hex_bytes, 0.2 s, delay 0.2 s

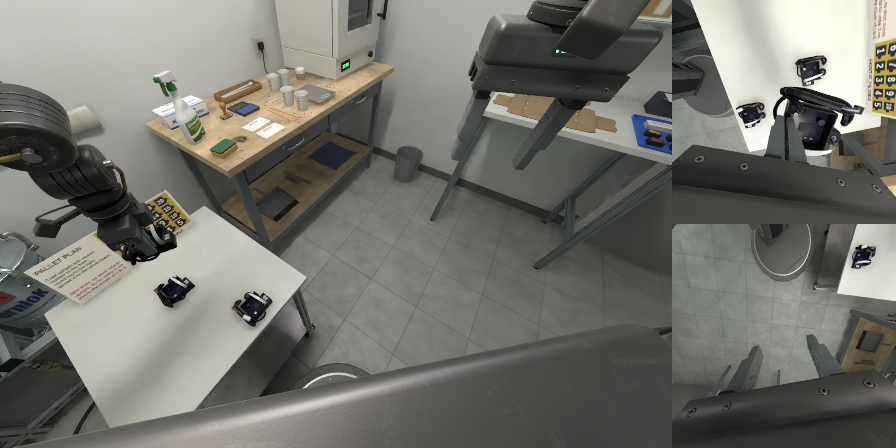R 189 160 240, 0 100 0, -96 0 26, 62. L -422 431 276, -7 100 -4, -49 0 87, 2. Base. Head -9 51. Camera 1466, 0 78 63, 100 0 0

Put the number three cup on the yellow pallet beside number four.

80080080080080080070A5957026FA7E17EC924FFC800800800800800
